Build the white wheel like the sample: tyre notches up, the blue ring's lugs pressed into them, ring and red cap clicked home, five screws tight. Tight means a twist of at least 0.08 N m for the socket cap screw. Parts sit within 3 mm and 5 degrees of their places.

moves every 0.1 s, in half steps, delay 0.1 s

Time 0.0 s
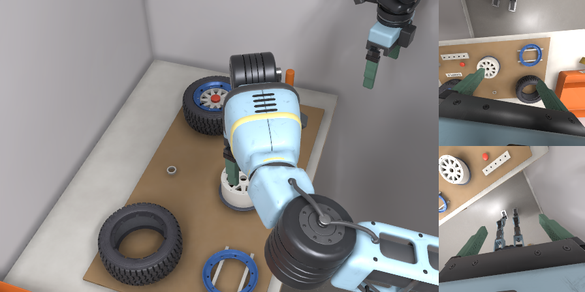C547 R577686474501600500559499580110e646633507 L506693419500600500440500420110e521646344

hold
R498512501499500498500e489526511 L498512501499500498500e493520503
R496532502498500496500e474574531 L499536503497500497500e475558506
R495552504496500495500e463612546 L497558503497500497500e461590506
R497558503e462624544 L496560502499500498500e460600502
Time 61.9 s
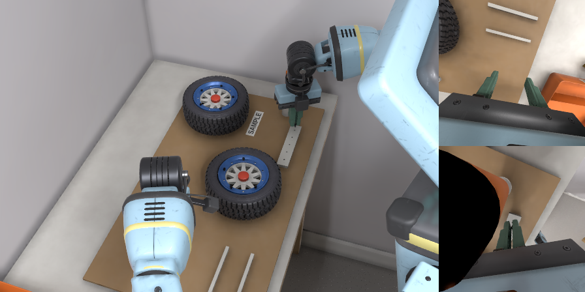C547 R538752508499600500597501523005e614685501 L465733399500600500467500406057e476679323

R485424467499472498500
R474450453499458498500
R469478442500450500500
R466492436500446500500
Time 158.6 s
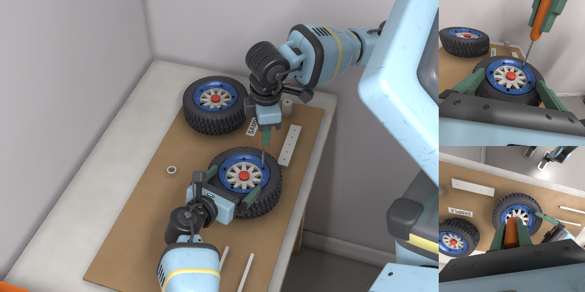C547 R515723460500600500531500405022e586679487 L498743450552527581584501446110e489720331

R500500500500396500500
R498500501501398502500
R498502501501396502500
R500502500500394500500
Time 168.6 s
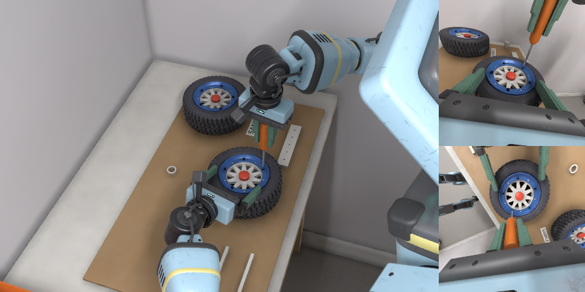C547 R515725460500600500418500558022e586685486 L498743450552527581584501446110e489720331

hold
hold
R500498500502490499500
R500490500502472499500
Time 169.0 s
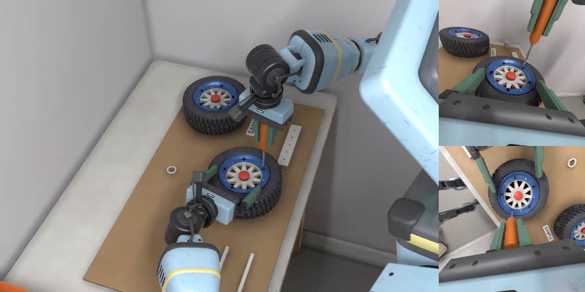C547 R515725460500600500416500554022e586685486 L498743450552526581584501446110e489720331

R498490501500438500500e503470505
R498496501500404500500e503470505
R499500503501390502500
R498500501501386502500
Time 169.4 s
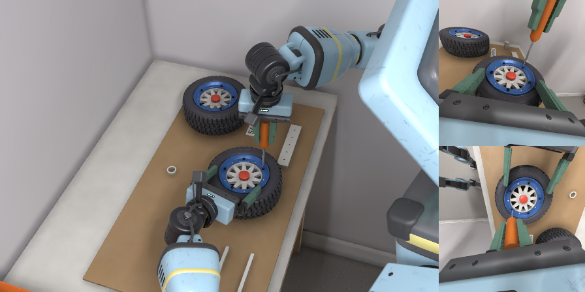C547 R515724460500600500400500495022e586681487 L498743450552526581584501446110e489720331

R500500500500384500500
R500500500500386500500
R498500501500384500500
R499500503501386502500
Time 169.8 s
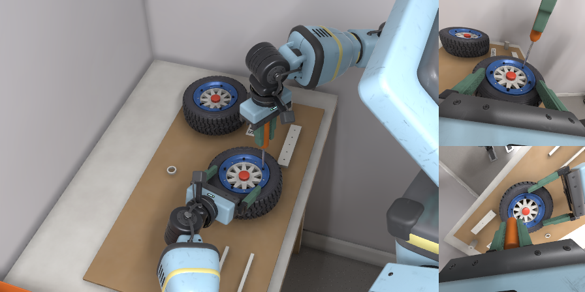C547 R515723460500600500440500420022e586680487 L498743450552527581584501446110e489720331

R500502500501386502500
R500502500500384500500
R498500501500384500500
R498500501501386502500
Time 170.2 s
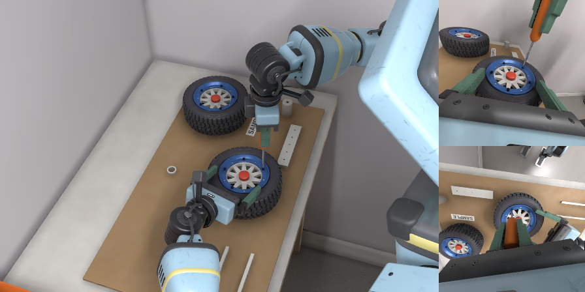C547 R515724460500600499523499403022e586679487 L498743450552527581584501446110e489720331

R500500500501386502500
R500500500500384500500
R498500501500386500500
R498502501501384502500
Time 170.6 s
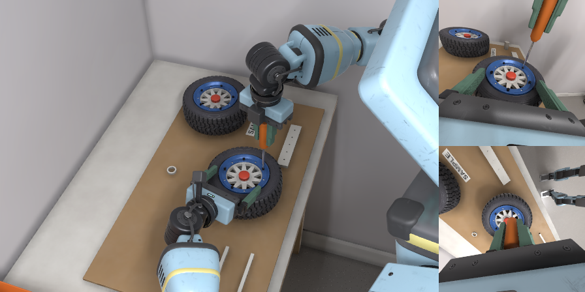C547 R514724460500600499594500465022e586678487 L498743450552527581584501446110e489720331

R500502500503384501500
R501500502502384499500
R498500501500384500500
R498502501500386500500
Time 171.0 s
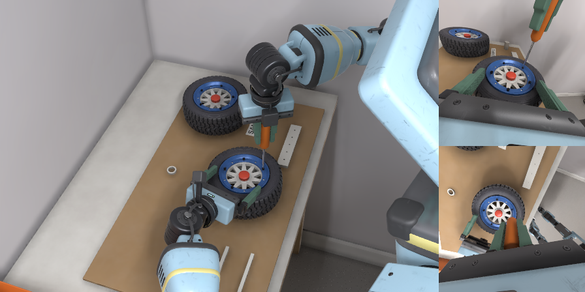C547 R514723460500600500591500541022e586678487 L498743450552527581584501446110e489720331

R501502502500386500500
R500500500500384500500
R500500500501386502500
R498502501503394501500
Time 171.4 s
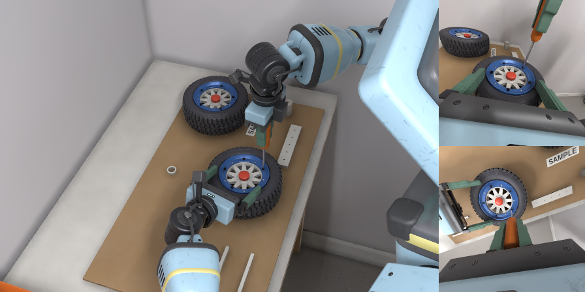C547 R515724460500600500517500599022e586678487 L498743450552527581584501446110e489720331

R499508503502434499500
R498514501500486500500
R500512500500544500500
R500506500500590500500
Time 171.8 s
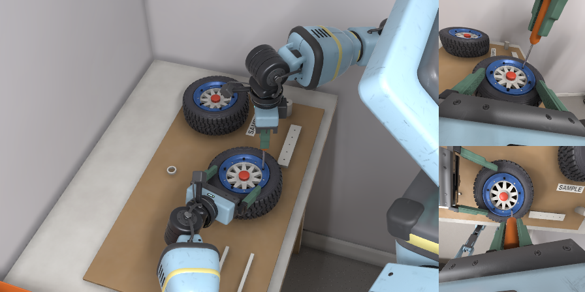C547 R515725460500600500522500597022e586678487 L498743450552527581584501446110e489720331

R498506501499610498500
R499506503497612499500
R499506503500612500500
R500506500500614500500
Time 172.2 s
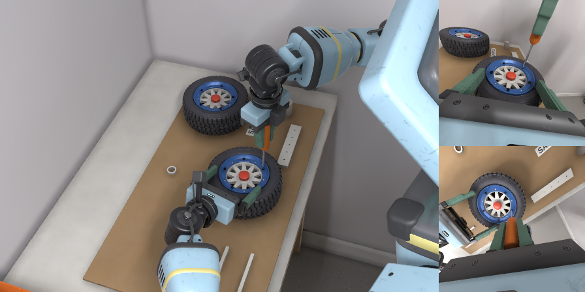C547 R515725460500600500588500548022e586679487 L498743450552526581584501446110e489720331

R498506501500614500500
R498506501500612500500
R498506501498612501500
R499506503498614501500e503500503
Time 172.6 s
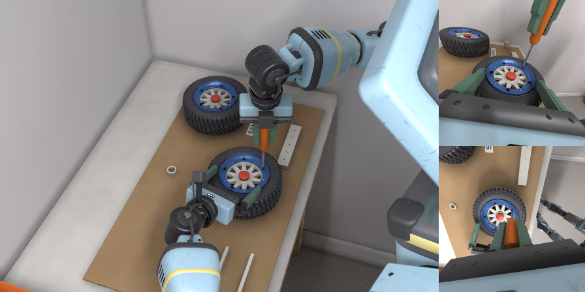C547 R515725460500600500597500477022e586680487 L498743450552526581584501446110e489720331

R498506501500614500500
R498506501500616500500
R498506501500614500500
R499506503500612500500
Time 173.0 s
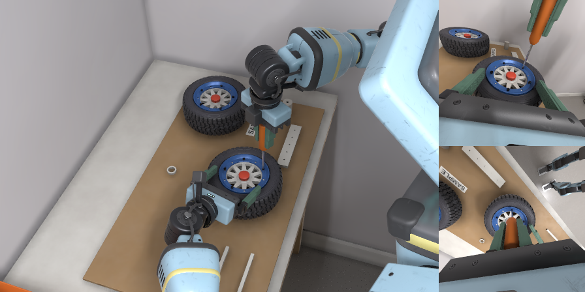C547 R515725460500600500546500411022e586680487 L498743450552526581584501446110e489720331

R498506501500614500500
R498506501500614500500
R499506503500614500500
R499506503500614500500
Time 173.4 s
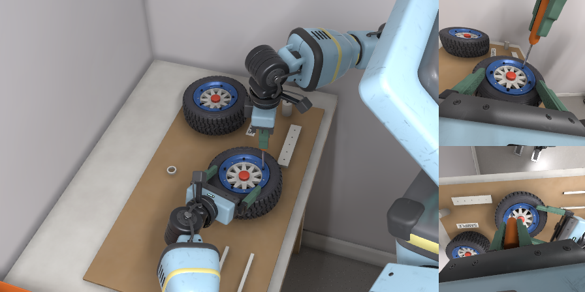C547 R515725460500600499454500411022e586681487 L498743450552526581584501446110e489720331

R499506503500612500500
R498506501500614500500
R498506501500614500500
R498506501500614500500
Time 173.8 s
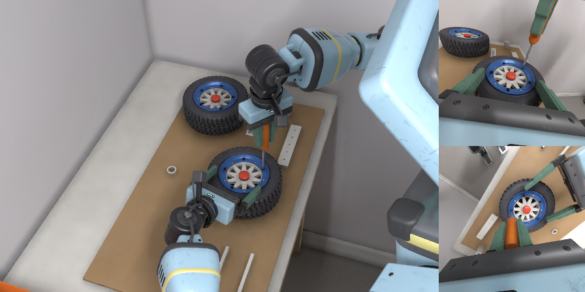C547 R515725460500600499406500466022e586682487 L498743450552526581584501446110e489720331

R498506501500618500500
R498506501500618500500
R498506501500610500500
R499506503500572500500
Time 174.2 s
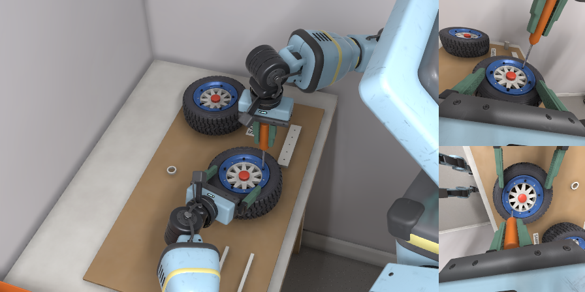C547 R515725460500600500413500549022e586684486 L498743450552527581584501446110e489720331

R499506503500528500500
hold
hold
R500498500502490499500
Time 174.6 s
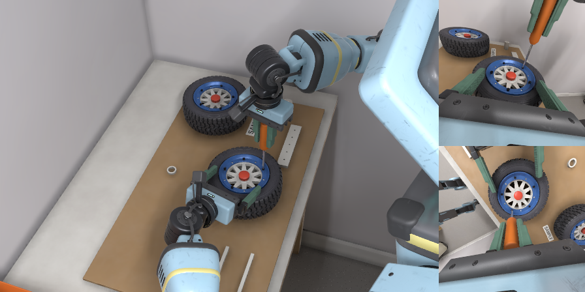C547 R515725460500600499419500559022e586684486 L498743450552527581584501446110e489720331

R500492500502472499500
R499490503500438500500
R498494501500404500500
R500500500501388502500
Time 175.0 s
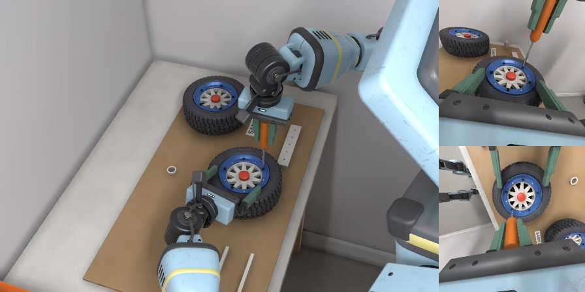C547 R515724460500600500400500506022e586682486 L498743450552527581584501446110e489720331

R500502500501384502500
R499500503500386500500
R498500501500386500500
R498500501501386502500
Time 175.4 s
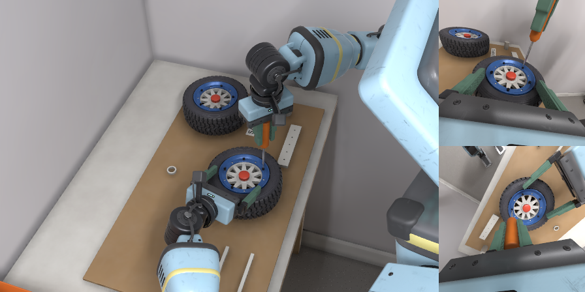C547 R515724460500600500424500435022e586681487 L498743450552527581584501446110e489720331

R498500501501386502500
R500500500500386500500
R500502500500386500500
R498502501501386502500
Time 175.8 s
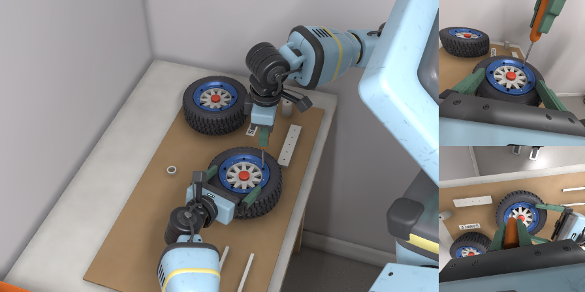C547 R515724460500600500512500401022e586680487 L498743450552527581584501446110e489720331

R498500501501384502500
R500500500502384499500
R501502502502386499500
R498502501500386500500
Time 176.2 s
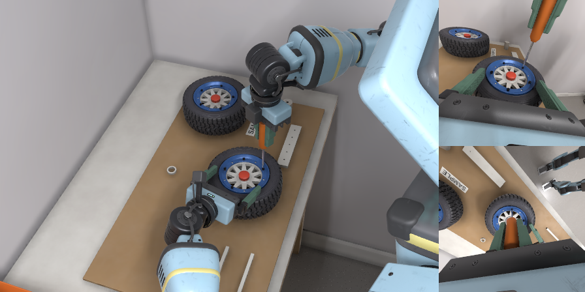C547 R515724460500600500578500437022e586679487 L498743450552527581584501446110e489720331

R498500501500386500500
R500500500500386500500
R500500500500386500500
R498500501501384502500
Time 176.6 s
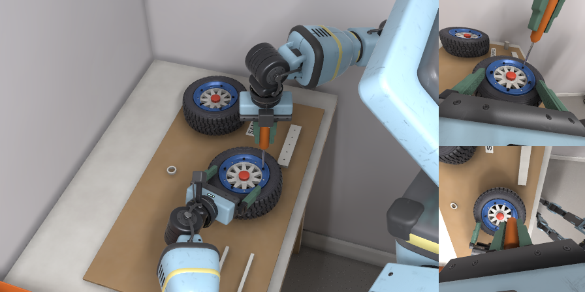C547 R515724460500600500595500530022e586679487 L498743450552527581584501446110e489720331

R498500501501384502500
R501500502500386500500
R501500502502384499500
R500502500502384499500
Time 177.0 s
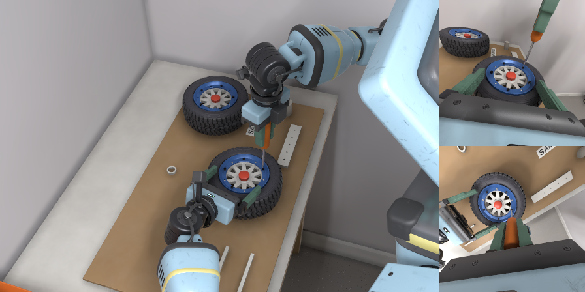C547 R515724460500600500547500588022e586678487 L498743450552527581584501446110e489720331

R500502500500394500500
R498508501500434500500
R498514501500484500500
R498512501500544500500
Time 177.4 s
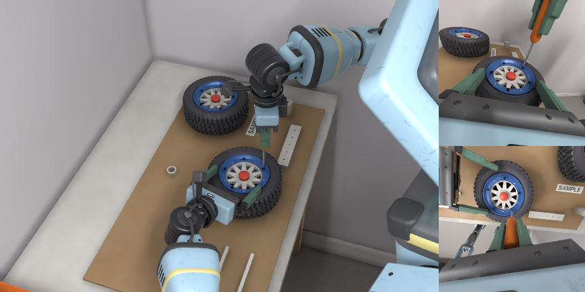C547 R515725460500600500505500600022e586678487 L498743450552527581584501446110e489720331

R498506501500590500500
R498506501500610500500
R499506503500614500500
R499506503500614500500
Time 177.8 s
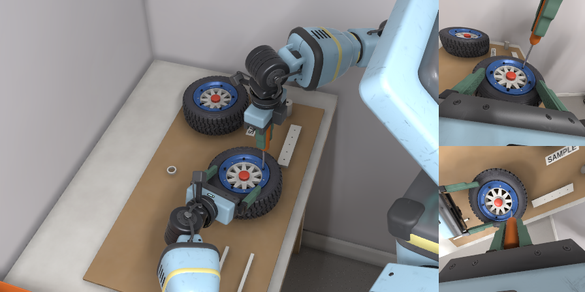C547 R515725460500600500568500573022e586679487 L498743450552526581584501446110e489720331

R499506503500614500500
R498506501500614500500
R498506501500614500500
R499506503500612500500
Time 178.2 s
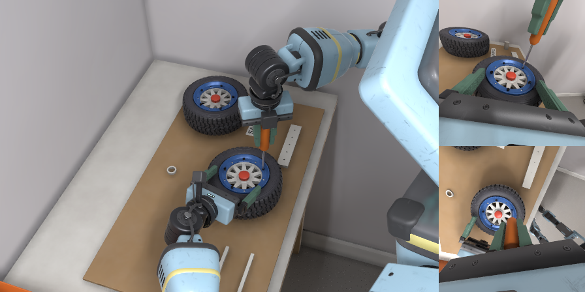C547 R515725460500600500600500497022e586680487 L498743450552526581584501446110e489720331

R499506503498614501500
R499506503500616500500
R498506501500614500500
R498506501500612500500
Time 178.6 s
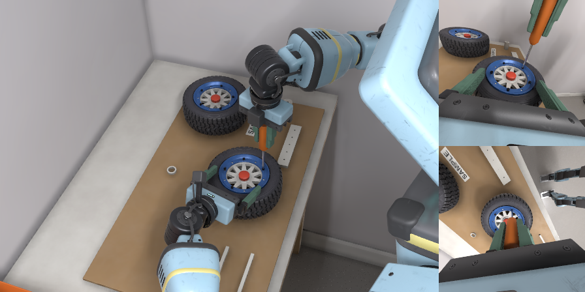C547 R515725460500600500564499423022e586681487 L498743450552526581584501446110e489720331

R498506501500614500500
R498506501500614500500
R498506501500614500500e503500501
R498506501500614500500
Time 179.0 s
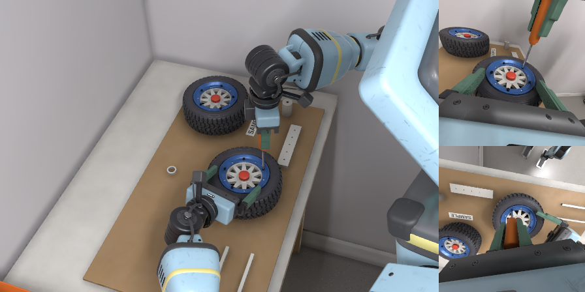C547 R515725460500600500473500404022e586682487 L498743450552527581584501446110e489720331

R499506503500614500500
R499506503500614500500
R499506503500614500500
R498506501500614500500
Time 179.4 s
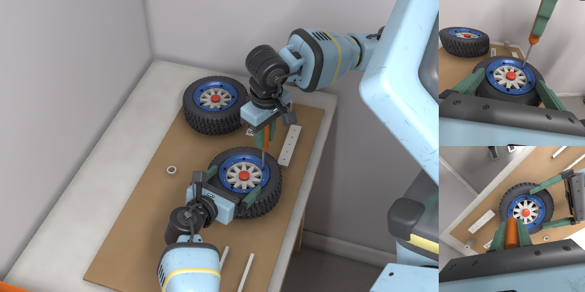C547 R515725460500600499410500456022e586683487 L498743450552526581584501446110e489720331

R498506501500616500500
R498506501500618500500
R498506501500618500500
R498506501500612500500
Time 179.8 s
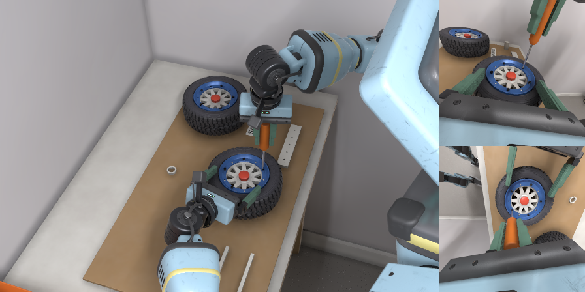C547 R515725460500600500409500541022e586684486 L498743450552526581584501446110e489720331

R499506503500570500500
R499506503500526500500
hold
hold
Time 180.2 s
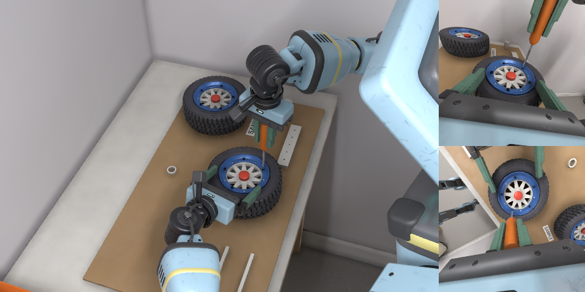C547 R515725460500600499419500559022e586685486 L498743450552526581584501446110e489720331

R498498501502490499500
R498492501502472499500
R498490501500438500500e502476504
R500494500500404500500e505470506
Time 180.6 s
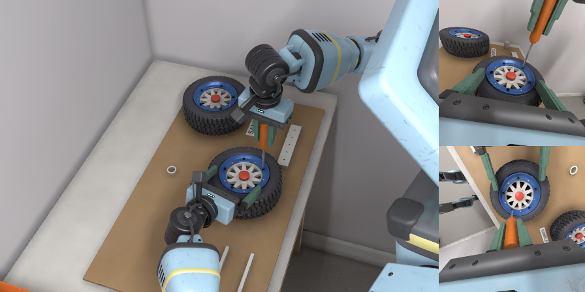C547 R514724460500600500407500537022e586682486 L498743450552526581584501446110e489720331

R501498502501388502500
R500502500501386502500
R498502501500384500500
R498500501500384500500
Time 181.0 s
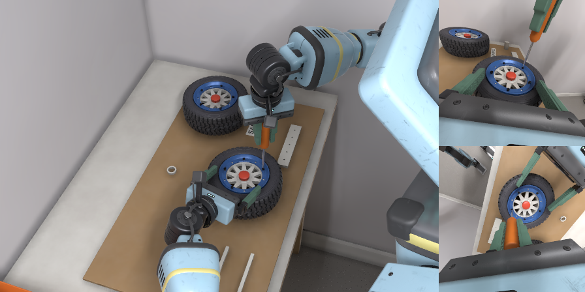C547 R515724460500600500418500443022e586680487 L498743450552527581584501446110e489720331

R499500503500386500500
R501502502501386502500
R500502500501384502500
R498500501500386500500
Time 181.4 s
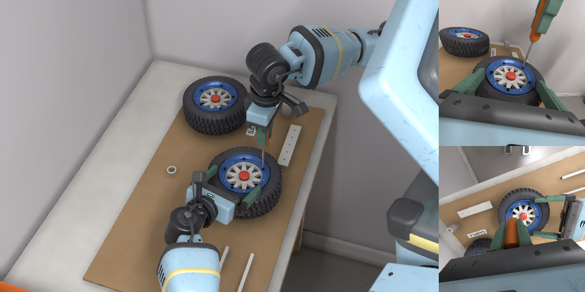C547 R515724460500600500491500400022e586679487 L498743450552527581584501446110e489720331

R498500501500386500500
R500500500501386502500
R500500500501384502500
R498500501502384499500
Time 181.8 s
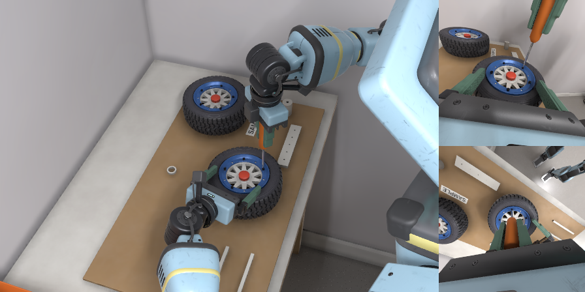C547 R515724460500600500562500422022e587679487 L498743450552527581584501446110e489720331

R498500501502386499500
R500500500500386500500
R500502500500384500500
R498502501500384500500
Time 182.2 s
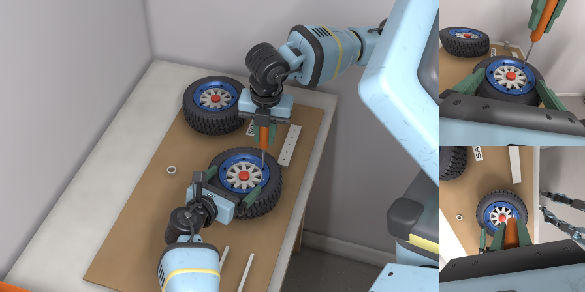C547 R515724460500600500600500509022e586678487 L498743450552527581584501446110e489720331

R498500501500386500500
R500500500501386502500
R501502502501386502500
R501502502500384500500
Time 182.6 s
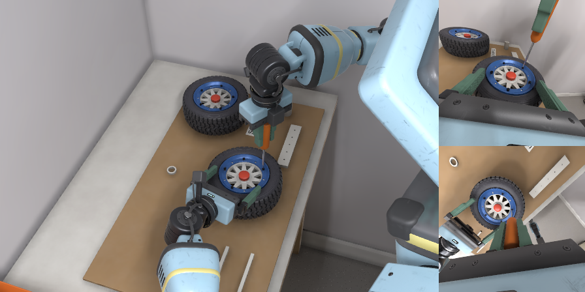C547 R515724460500600500557500582022e587678487 L498743450552527581584501446110e489720331

R498500501500386500500
R498500501502392499500
R498508501502432499500
R500514500500484500500
